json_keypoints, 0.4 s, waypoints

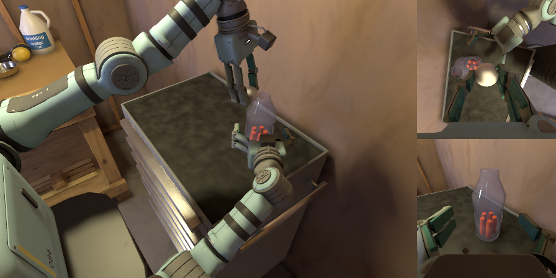R 612 62 138, 60 77 -21, 79 -61 0, 120. L 561 76 280, 17 -13 -98, -96 -24 -14, 44. Camera 218 -300 599, 38 62 -68, 83 -56 -4
{"right": {"points": [539.9, -30.1, 163.3, 556.9, 105.5, 138.4, 667.3, 19.4, 138.5]}, "left": {"points": [540.5, 91.8, 397.2, 530.7, 68.3, 275.7, 592.1, 83.9, 284.5]}}

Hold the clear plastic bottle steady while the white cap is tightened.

{"right": {"points": [551.8, -17.0, 160.5, 568.9, 118.6, 135.5, 679.2, 32.5, 135.6]}, "left": {"points": [541.4, 91.8, 396.1, 536.1, 69.6, 275.2, 588.3, 82.5, 282.8]}}
